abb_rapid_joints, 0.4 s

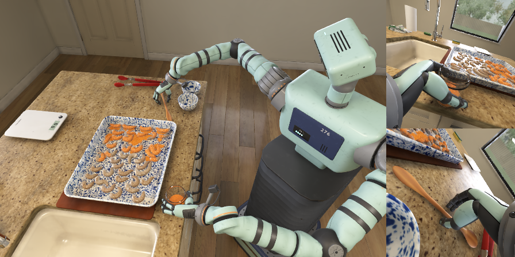R joints -46 78 46 100 96 -56 28, 334 -637 922, 0 0 -100, 94 -35 0, 29, tips 13 19 104, 17 60 105, 3 60 105. L joints 68 17 -45 71 -121 42 -138, 588 -149 956, -23 -84 -50, -97 26 0, 74, tips 13 4 104, 18 -82 106, 3 -82 105. Torso joints 214. Camera 786 218 1720, -41 -56 -72, -80 60 -1
T_ROB_R: MoveAbsJ [-46.0,78.1,46.4,99.7,95.7,-56.2,27.8], vmax, fine, tool0;
T_ROB_R: g_MoveTo 28.9;
T_ROB_R: Set_thumb [12.8,18.7,104.2];
T_ROB_R: Set_index [17.5,60.0,105.2];
T_ROB_R: Set_middle [3.5,60.4,105.1];
T_ROB_L: MoveAbsJ [68.4,17.2,-45.0,71.2,-120.9,41.9,-138.0], vmax, fine, tool0;
T_ROB_L: g_MoveTo 73.5;
T_ROB_L: Set_thumb [12.8,3.7,104.2];
T_ROB_L: Set_index [17.7,-82.4,105.8];
T_ROB_L: Set_middle [3.5,-82.3,105.2];
Set_torso [214.1];

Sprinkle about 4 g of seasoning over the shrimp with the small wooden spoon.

T_ROB_R: MoveAbsJ [-46.1,78.2,46.2,99.6,96.0,-56.4,27.8], vmax, fine, tool0;
T_ROB_R: g_MoveTo 20.1;
T_ROB_R: Set_thumb [12.8,22.7,104.2];
T_ROB_R: Set_index [17.5,55.9,105.2];
T_ROB_R: Set_middle [3.5,55.4,105.1];
T_ROB_L: MoveAbsJ [68.5,17.2,-45.0,71.2,-121.0,42.0,-137.9], vmax, fine, tool0;
T_ROB_L: g_MoveTo 51.5;
T_ROB_L: Set_thumb [12.8,-9.4,104.3];
T_ROB_L: Set_index [17.7,-72.3,104.8];
T_ROB_L: Set_middle [3.5,-70.3,105.2];
